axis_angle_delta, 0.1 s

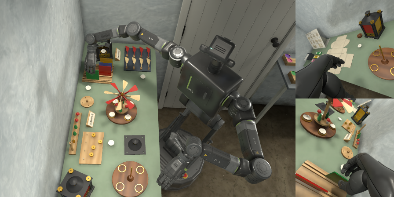R 298 -677 108, 0 0 -100, 70 72 0, 17, tips 15 31 125, 21 63 125, 4 63 125, -13 63 122, -28 65 110. L 484 203 286, 0 0 -100, -100 0 0, 96, tips 15 12 123, 21 -106 124, 4 -106 125, -13 -107 122, -28 -104 102. Base. Camera 939 374 1521, -45 -37 -81, -74 67 10

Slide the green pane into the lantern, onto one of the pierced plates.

right position: 0.0 0.0 -1.0; rotation: -0.87 0.17 0.47 0.1; gripper: 0.8; thumb: 0.0 0.5 0.0; index: 0.0 -0.5 0.0; middle: 0.0 -0.5 0.0; ring: 0.0 -0.6 0.0; little: 0.0 -0.6 0.0
left position: 0.0 0.0 0.0; rotation: 0.67 -0.74 -0.02 0.1
base: 0.0 0.0 0.0
